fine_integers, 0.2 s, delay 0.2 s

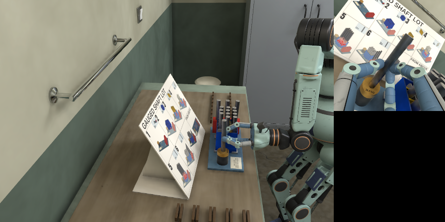R 514 210 135, 94 -34 -3, -33 -94 5, 8, tips 0 -19 146, 3 6 144, -7 6 142. Base. Camera 873 1106 750, -15 -87 -47, -98 18 -3
51353,21049,13503,20574,-3023,19760,764,0,-1896,14578,313,644,14352,-716,600,14216,0,0,0

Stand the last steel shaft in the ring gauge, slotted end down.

51372,21063,11508,20565,-3027,19774,1008,0,392,13268,-1767,-1058,12465,1209,-711,12651,19,14,-2
